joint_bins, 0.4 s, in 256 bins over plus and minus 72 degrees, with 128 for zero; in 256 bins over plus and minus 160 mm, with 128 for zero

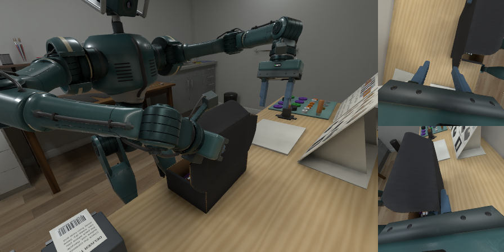R joints 84 38 -94 74 141 -56 -75, 551 -69 984, -2 82 -58, 100 2 0, 3. L joints 99 31 -93 65 110 -80 -56, 597 149 1049, 8 -33 -94, -100 -2 -7, 55. Torso joints 402. Base. Camera 773 -396 1224, -64 65 -41, 73 68 -5

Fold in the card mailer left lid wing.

128 128 128 128 128 128 128 0 123 129 129 127 128 131 125 128 128 128 128 128
